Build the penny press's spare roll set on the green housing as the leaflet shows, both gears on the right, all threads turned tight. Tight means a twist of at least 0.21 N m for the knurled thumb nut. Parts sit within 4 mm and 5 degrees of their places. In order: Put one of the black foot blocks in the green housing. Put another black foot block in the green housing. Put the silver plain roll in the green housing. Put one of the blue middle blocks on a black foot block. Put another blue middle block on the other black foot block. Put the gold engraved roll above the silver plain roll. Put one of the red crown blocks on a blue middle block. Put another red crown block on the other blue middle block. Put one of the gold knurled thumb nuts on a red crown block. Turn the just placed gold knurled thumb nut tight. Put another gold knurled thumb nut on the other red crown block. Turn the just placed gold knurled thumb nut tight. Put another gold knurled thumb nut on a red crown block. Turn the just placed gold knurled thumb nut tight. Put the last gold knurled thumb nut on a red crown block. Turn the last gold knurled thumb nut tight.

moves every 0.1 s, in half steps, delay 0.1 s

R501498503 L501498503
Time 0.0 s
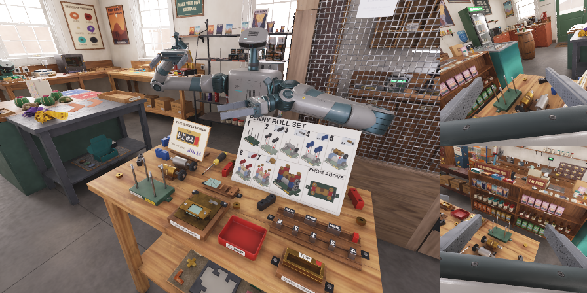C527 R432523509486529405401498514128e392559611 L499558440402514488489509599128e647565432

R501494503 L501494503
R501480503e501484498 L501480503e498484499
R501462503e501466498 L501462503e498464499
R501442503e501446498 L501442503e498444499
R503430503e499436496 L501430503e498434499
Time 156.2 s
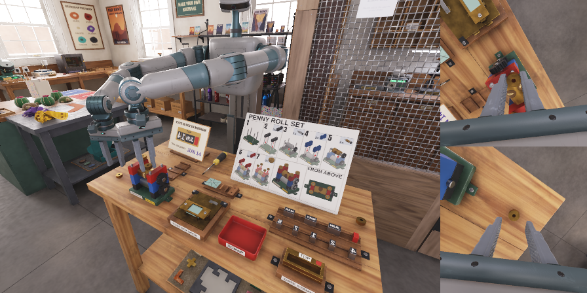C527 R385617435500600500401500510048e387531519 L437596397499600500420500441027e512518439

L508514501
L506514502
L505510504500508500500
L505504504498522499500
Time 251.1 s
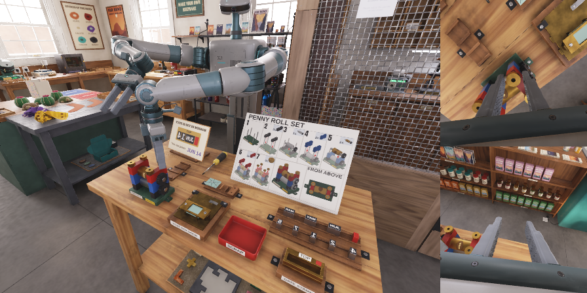C527 R394555430466558426409499541048e369500549 L445599408500600501551501414036e527523431

L504498501500368500500
L503498503500352500500
L504498501500346500500
L504498501500346500500
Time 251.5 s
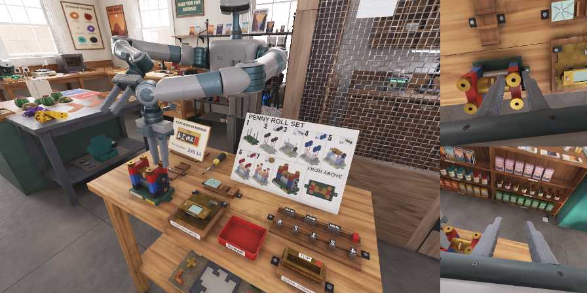C527 R394555430466558426409499541048e369500549 L445599408500600501596500471036e527524431

L504498501500346500500
L504498501500346500500e490496503
L504498501500346500500
L502498501500344500500
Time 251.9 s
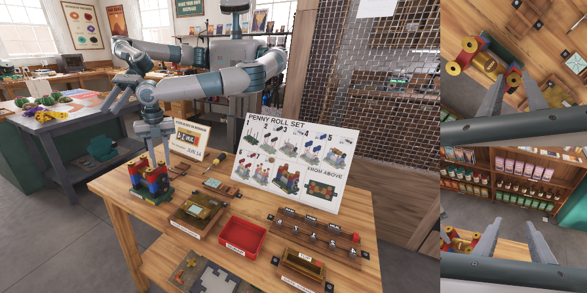C527 R394554430465558426409499541048e369500549 L445599408500600501586500551036e527523431

L501498503500344500500
L501498503500344500500
L503498503500346500500
L504498501500346500500
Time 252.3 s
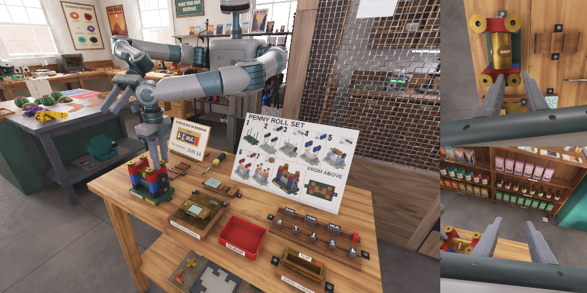C527 R394555430466558426409499541048e369500549 L445599408500600501519499598036e527523431

L504498501500346500500
L504496501498346499500
L504496501498346499500
L504496501498346499500
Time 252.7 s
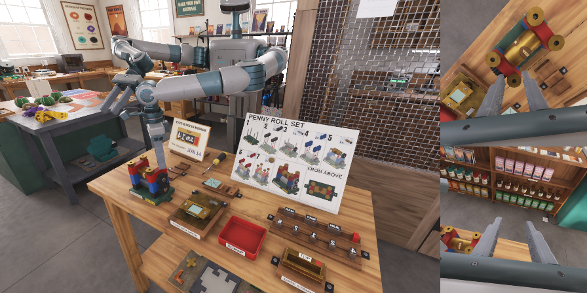C527 R394555430466558426409499541048e369500549 L445599408500600500441500580036e527523431

L504498501500344500500
L504498501500344500500
L504498501500344500500
L504498501500346500500
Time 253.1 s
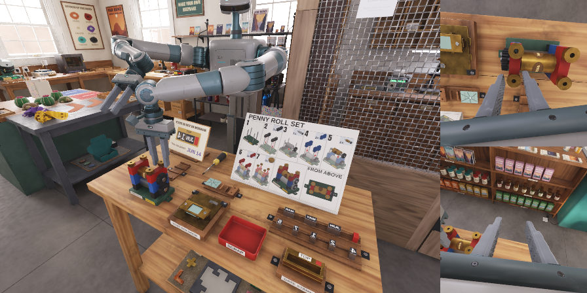C527 R394555430466558426409499541048e369500549 L445599408500600500400500509036e527523431

L503498503500346500500
L503498503500346500500
L503498503500346500500
L504498501500352500500
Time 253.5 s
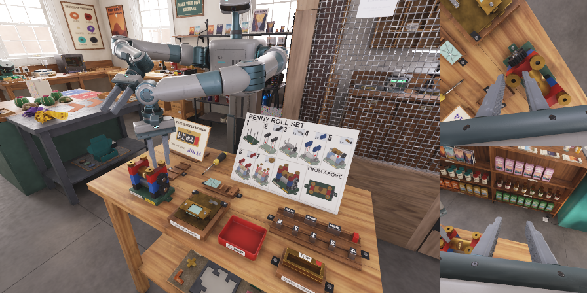C527 R394555430466558426409499541048e369500549 L445599408500600501426500433036e527523431

L502498501500392500500
L502498501500436500500
hold
hold
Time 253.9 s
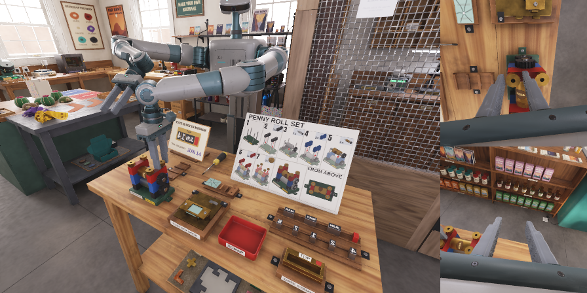C527 R394555430466558426409499541048e369500549 L445599408500600501464501407036e527523431

hold
hold
L504498501500510500464
L504498501500524500500
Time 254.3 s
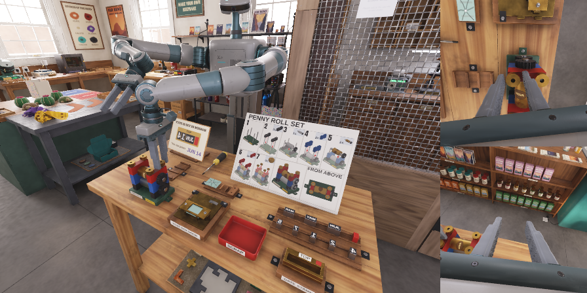C527 R394555430466558426409499541048e369500549 L445599408500600501465501406026e527523431

L504498499500562500500
L504498499500602500500
L504498499500632500500
L504498499500648500500
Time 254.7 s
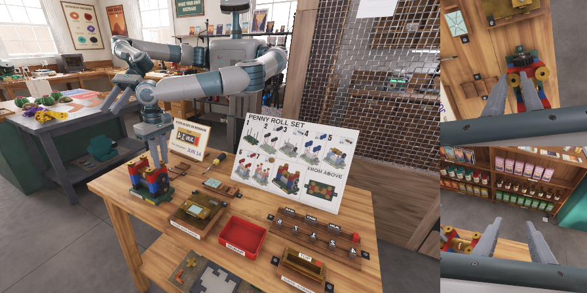C527 R394555430466558426409499541048e369500549 L445599408500600501429501430026e527523431

L503498499499652502500
L503498499499654502500
L503498499499656502500
L503498499499656502500
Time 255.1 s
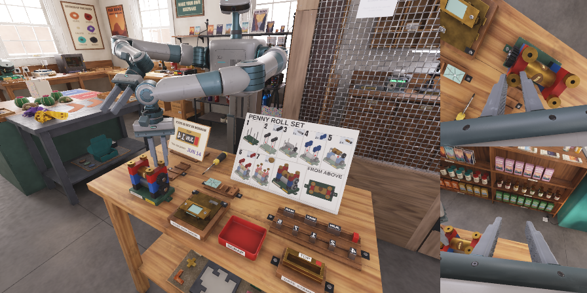C527 R394555430466558426409499541048e369500549 L445599408500600501400500504026e527523431

L503498499499656502500
L503498499499656502500
L503498499499656502500
L503498499499656502500
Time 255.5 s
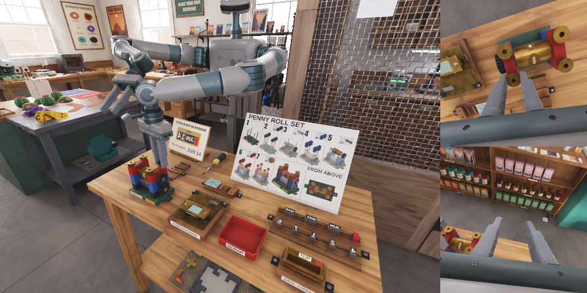C527 R394555430466558426409499541048e369500549 L445599408500600500436500577026e527523431

L503498499499656502500
L502498501499656502500
L502498501501656503500
L502498501501656503500
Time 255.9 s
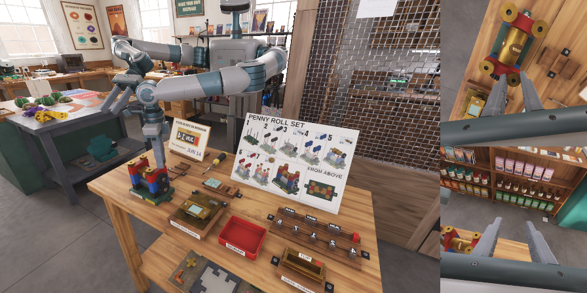C527 R394555430466558426409499541048e369500549 L445599408500600500514500599026e527523431

L502498501502656501500
L502498501500654500500
L502498501500654500500
L502498501500654500500
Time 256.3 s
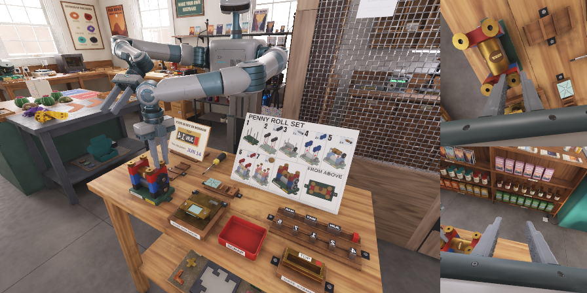C527 R394555430466558426409499541048e369500549 L445599408500600500583500556026e527523431

L502498501500656500500
L502498501500656500500
L502498501500656500500
L502498501500654500500
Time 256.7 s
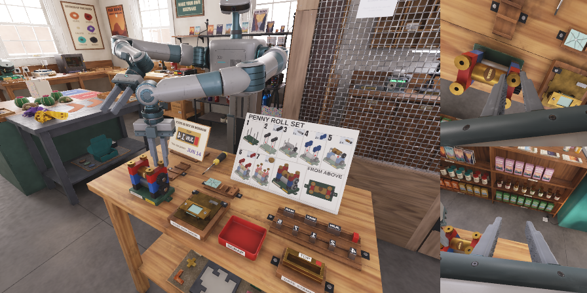C527 R394555430466558426409499541048e369500549 L445600408500600501597500476026e527523431

L502498501500654500500
L504498501500646500500
L504498501500610500500
hold
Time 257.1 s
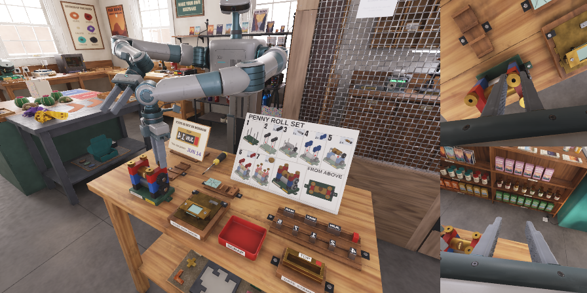C527 R394555430466558426409499541048e369500549 L445600408500600501552500415026e527523431

hold
hold
hold
hold
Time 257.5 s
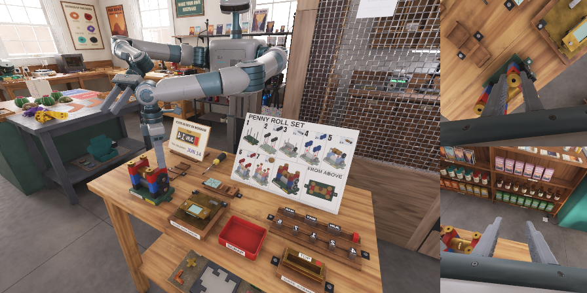C527 R394555430466558426409499541048e369500549 L445600408500600501542500409026e527523431

L504498501500492500510
L504498501500478500500
L502498501500438500500
L502498501500398500500
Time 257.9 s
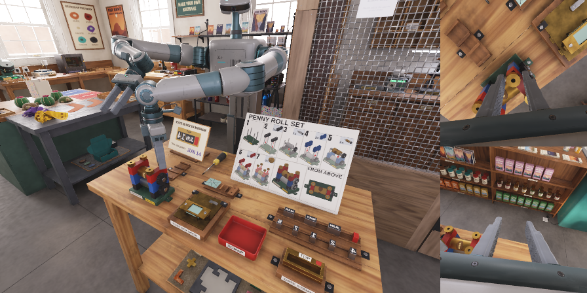C527 R394555430466558426409499541048e369500549 L445600408501600501551500414036e527523431

L501498503499368502500
L503498503499354502500
L504498501500348500500
L504498501500346500500
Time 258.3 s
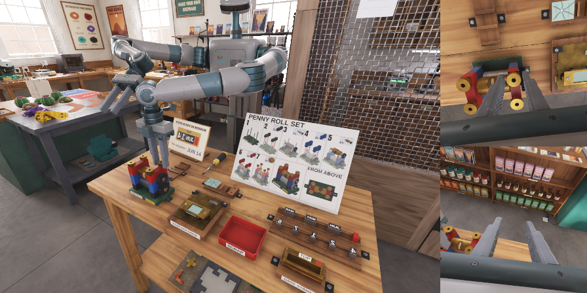C527 R394555430466558426409499541048e369500549 L445600408500600501596500471036e527524431

L504498501500346500500
L502498501500346500500
L504498501500346500500e495496502
L504498501500344500500
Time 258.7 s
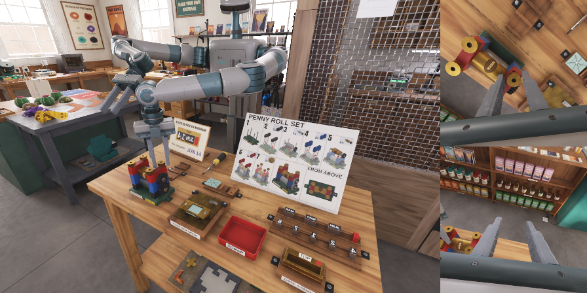C527 R394555430466558426409499541048e369500549 L445600408500600501586500551036e527524431

L504498501500344500500
L504496501500344500500
L502496501500346500500
L502498501500346500500
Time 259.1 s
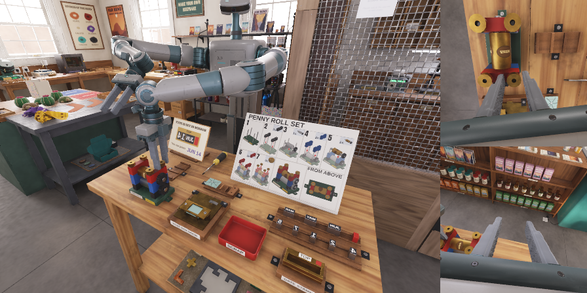C527 R394555430466558426409499541048e369501549 L445600408500600501519499598036e527523431

L501498503500346500500
L503498503498346499500
L504498501498346499500
L504498501498346499500
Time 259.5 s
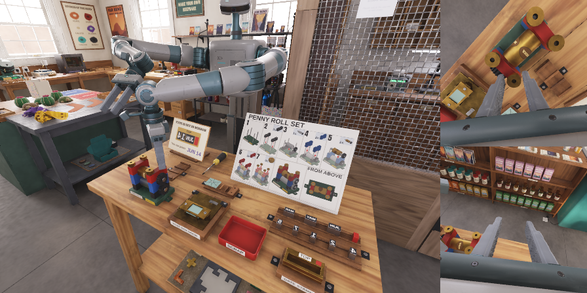C527 R394555430466558426409499541048e369501549 L445600408500600500441500580036e527523431

L504498501500344500500
L504498501500344500500
L504498501500344500500
L504498501500346500500
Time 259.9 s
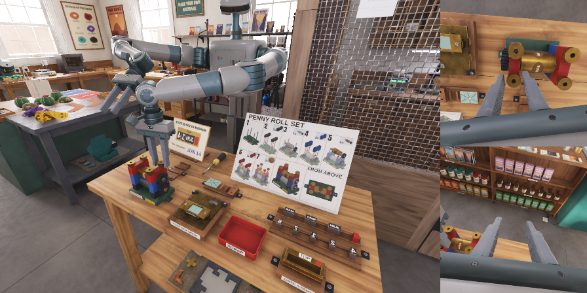C527 R394555430466558426409499541048e369501549 L445600408500600500400500510036e527523431

L503498503500346500500
L503498503500346500500
L504498501500346500500
L504498501500352500500
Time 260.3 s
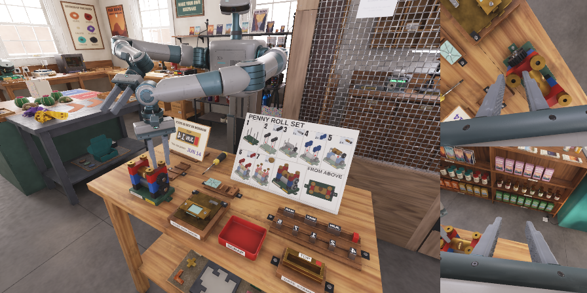C527 R394555430466558426409499541048e369501549 L445600408500600501426500433036e527523431

L504498501500392500500
L502496501500436500500
hold
hold
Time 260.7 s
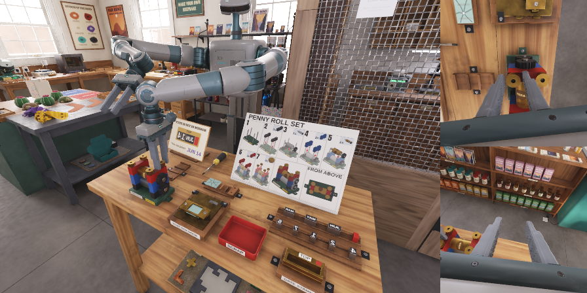C527 R394555430466558426409499541048e369501549 L445600408500600501465501406036e527523431

L503498503
hold
hold
L504498501500508500464
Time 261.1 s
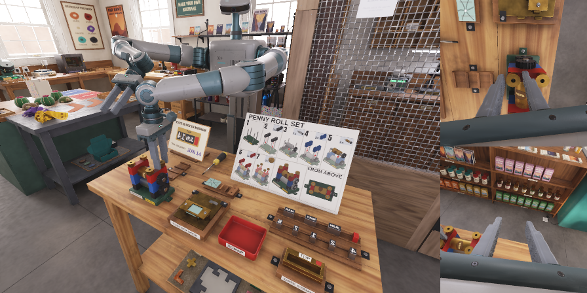C527 R394555430466558426409499541048e369501549 L445600408500600501465501406036e527523431

L504498501500524500500
L503498499500562500500
L503498499500602500500
L503498499500632500500
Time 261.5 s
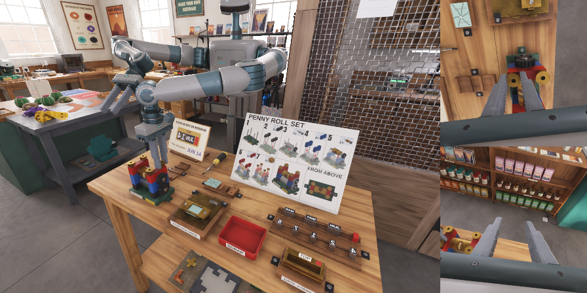C527 R394555430465558426409499541048e369501549 L445600408500600501443501418026e527523431

L503498499500648500500
L503498499500652500500
L503498499500654500500
L503498499499656502500
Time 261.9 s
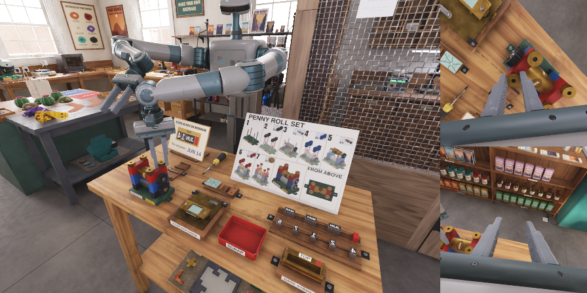C527 R394555430466558426409499541048e369501549 L445600408500600500401501483026e527523431

L503498499499656502500
L502498501499656502500
L504498501500656500500
L504498501500654500500
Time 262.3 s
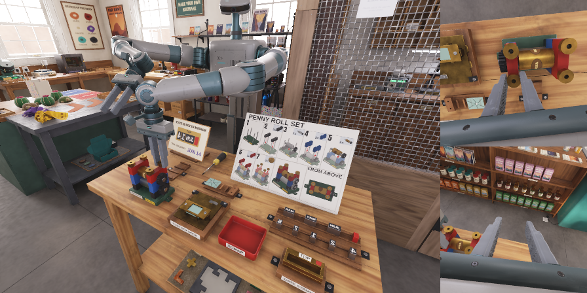C527 R394555430466558426409499541048e369501549 L445600408500600500422500562025e527523431

L504498501500654500500
L504498501500654500500
L504498501500656500500
L504498501500656500500
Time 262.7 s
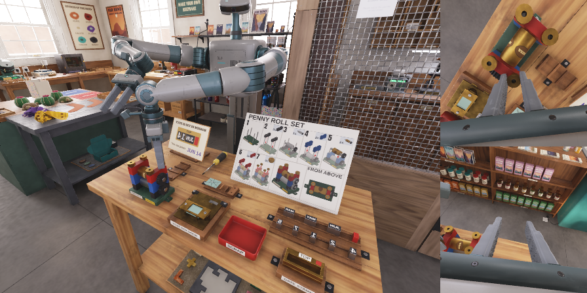C527 R394555430466558426409499541048e369501549 L445600408500600500493500600025e527523431

L504498499500656500500
L504498499500654500500
L504498499502654501500
L504498499502654501500
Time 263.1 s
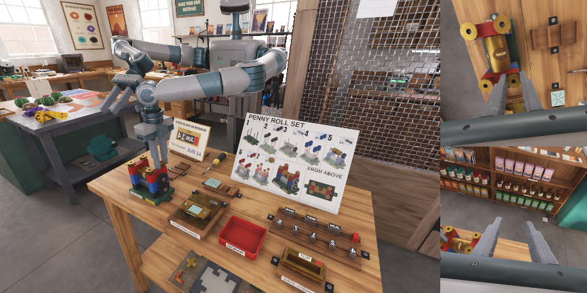C527 R394555431466558426409499541048e369501549 L445600408500600500570500572025e527524431

L504498499502654501500
L503498499500654500500
L503498499500654500500
L503498499500656500500
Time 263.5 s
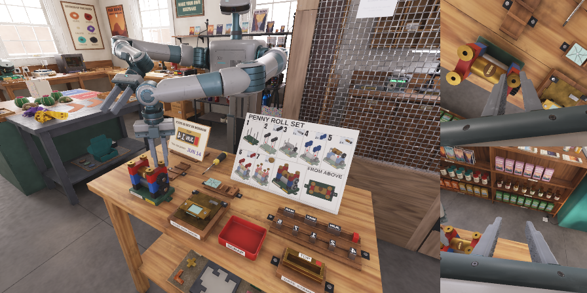C527 R394555430466558426409499541048e369501549 L445600409500600501600500497025e527524431

L503498499500656500500
L503498499500656500500
L503498499500646500500
L503498499500608500500
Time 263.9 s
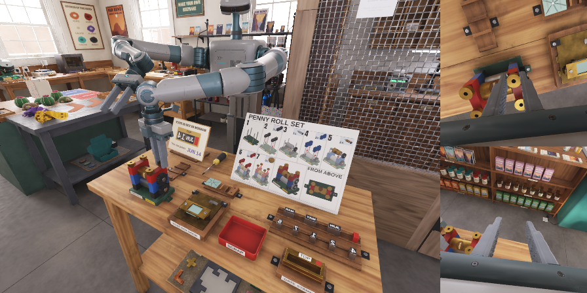C527 R394555430466558426409499541048e369501549 L445600408500600501565500424025e527524431

hold
hold
hold
hold
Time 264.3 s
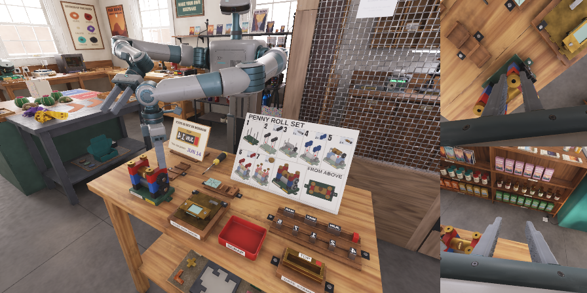C527 R394555430466558426409499541048e369501549 L445600408501600501542500409025e527524431

L500498500499502502500
hold
hold
hold
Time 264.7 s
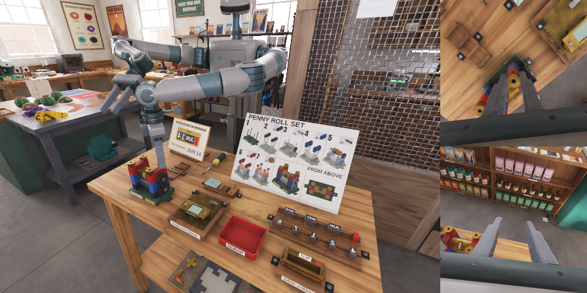C527 R394555430466558426409499541048e369501549 L445600408501600501541500409025e527524431

L504498501500500500500
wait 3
L502498501500490500511
L500498500500476500500
L500498500500436500500
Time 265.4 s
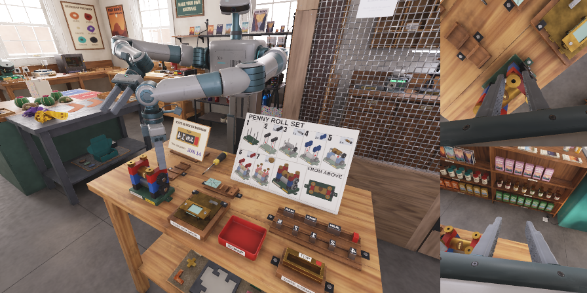C527 R394555430466558426409499541048e369501549 L445600408501600501545500411036e527524431

L501498503499398502500
L501498503500366500500
L504498501500354500500
L504498501500348500500
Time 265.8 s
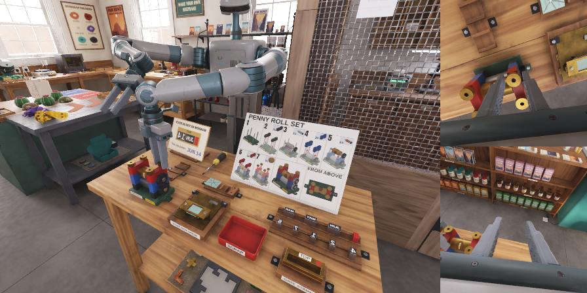C527 R394555430466558426409499541048e369501549 L445600408500600501588500452036e527524431

L504498501500346500500
L502498501500346500500
L502498501500346500500
L504498501500346500500
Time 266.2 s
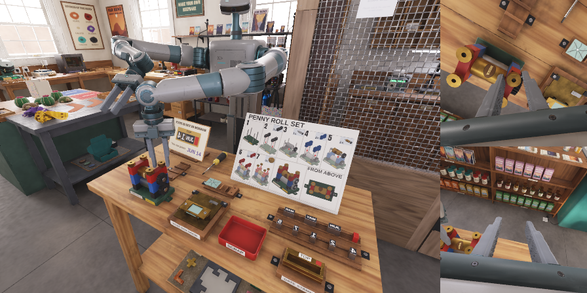C527 R394555430466558426409499541048e369501549 L445600408500600501595500532036e527524431

L503498503500344500500
L504498501500344500500
L504498501500344500500
L504498501500346500500
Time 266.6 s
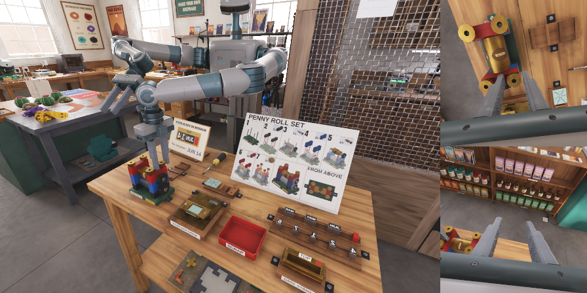C527 R394555430466558426409499541048e369501549 L445600408500600501539499592036e527524431

L504498501500346500500
L504498501498346499500
L502498501498346499500
L502498501500346500500
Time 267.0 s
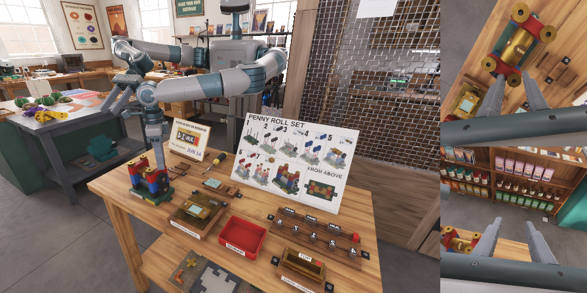C527 R394555430466558426409499541048e369501549 L445600408500600500459500591036e527525431

L501498503500344500500
L503498503500344500500
L503498503500344500500
L504496501500346500500
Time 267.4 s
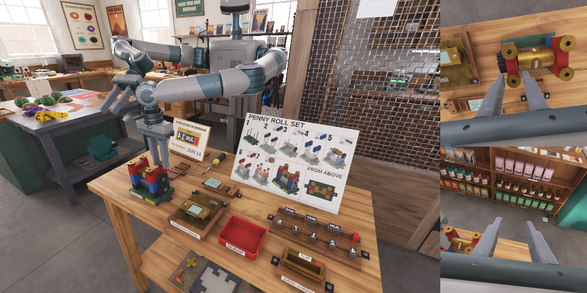C527 R394555430466558426409499541048e369501549 L445600408500600500405500530036e527525431

L504496501500346500500
L504496501500346500500
L504498501500346500500
L504498501500346500500
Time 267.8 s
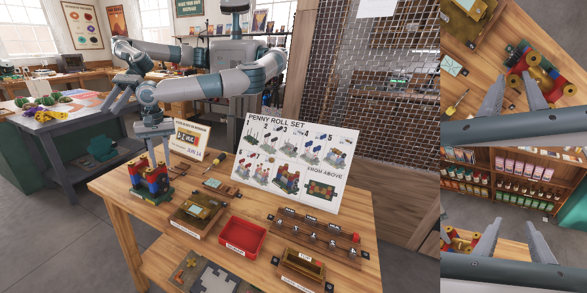C527 R394555430466558426409499541048e369501549 L445600408500600500414500450036e527525431

L504498501500352500500e490498503
L504498501501390498500
hold
L501498503500474500500
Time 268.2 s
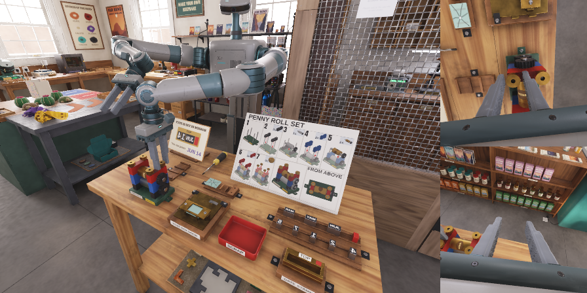C527 R394555430465558426409499541048e369501549 L445600408500600501462501407036e527524431

hold
hold
L504498501
L504498501500500500484
L504498501500504500500
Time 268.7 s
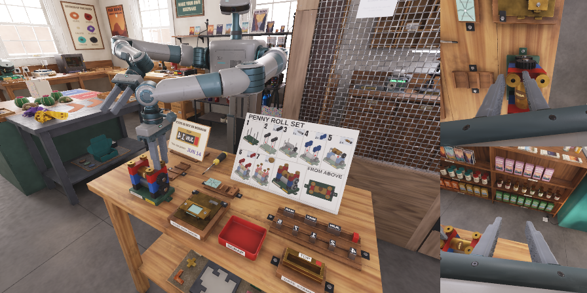C527 R394555430466558426409499541048e369501549 L445600408500600501465501406036e527524431

L502498501500514500500
L503498499500552500500
L503498499500594500493
L503498499500630500504
